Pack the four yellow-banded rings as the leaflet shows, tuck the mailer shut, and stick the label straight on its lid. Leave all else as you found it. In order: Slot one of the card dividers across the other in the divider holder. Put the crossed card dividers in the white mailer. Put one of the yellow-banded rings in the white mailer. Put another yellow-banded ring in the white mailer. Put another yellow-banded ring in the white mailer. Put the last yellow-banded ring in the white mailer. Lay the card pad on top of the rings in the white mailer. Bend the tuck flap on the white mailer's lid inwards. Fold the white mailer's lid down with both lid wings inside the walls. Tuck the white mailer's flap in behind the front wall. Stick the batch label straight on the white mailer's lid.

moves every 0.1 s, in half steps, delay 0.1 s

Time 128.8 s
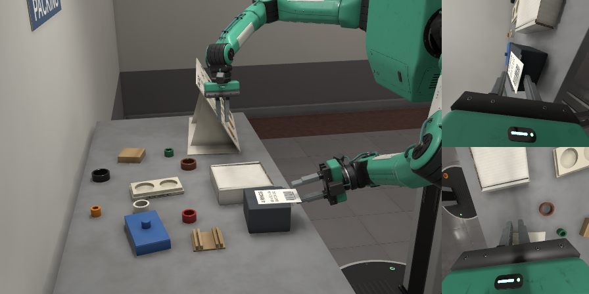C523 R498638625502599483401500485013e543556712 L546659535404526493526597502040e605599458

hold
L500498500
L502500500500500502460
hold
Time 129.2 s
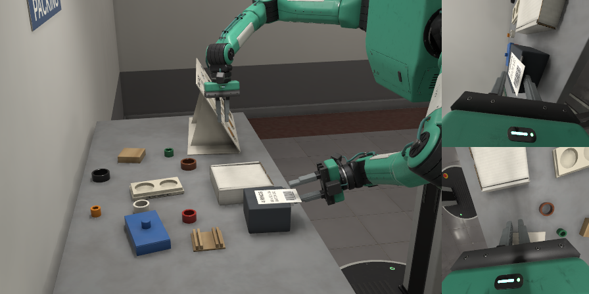C523 R498638625502599483401500485013e543556712 L544659535404526493526597502040e604599458

hold
L502498500
hold
hold
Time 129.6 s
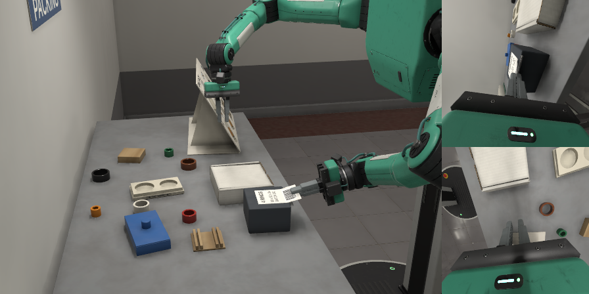C523 R498638625502599483401500485013e543556712 L544659535404525493525597502000e604599458

L500484500
L500468500500498498500
L496456498
L494450499e499474488
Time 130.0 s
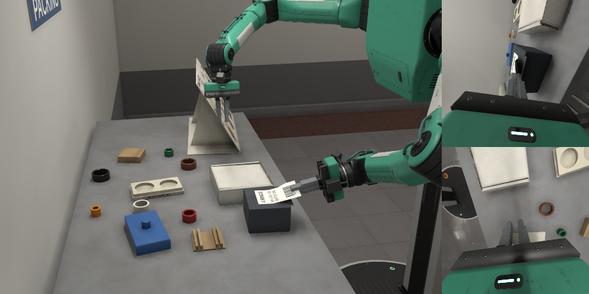C523 R498638625502599483401500485013e543556712 L544656535404526492526597502000e604598457

L494442499e495468489
L488436503e493468489
L468434520e474476503
L450436538502498500500e450484522
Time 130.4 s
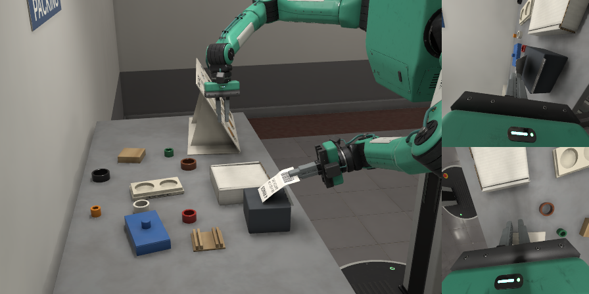C523 R498638625502599483401500485013e543556712 L542644534404527492526596502000e604592455

L441448560502496498500e427496543
L440466572e419508560
L443484581500498496500e420520572
L450496587500496496500e423526582
